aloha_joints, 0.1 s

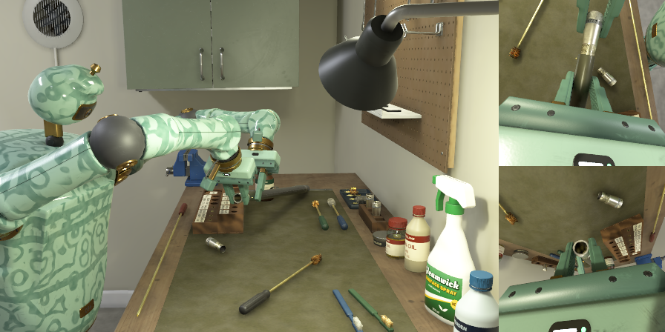R joints 131 -3 -103 79 -68 59 -28, 478 187 1059, 4 54 -84, -100 8 0, 23. L joints 139 64 -118 99 -72 93 85, 485 272 1043, -5 -56 -83, -99 10 -1, 28. Torso joints 236. Base. Camera 827 -1016 1397, -25 95 -20, 97 26 -1
[2.421, 1.124, -2.063, 1.728, -1.250, 1.623, 1.478, 0.25, 2.283, -0.044, -1.801, 1.375, -1.189, 1.026, -0.493, 0.21, 0.236, 0.000, 0.000, 0.000]

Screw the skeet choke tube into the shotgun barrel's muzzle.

[2.422, 1.120, -2.062, 1.723, -1.249, 1.632, 1.458, 0.00, 2.280, -0.062, -1.799, 1.353, -1.189, 1.030, -0.496, 0.01, 0.236, 0.000, 0.000, 0.000]
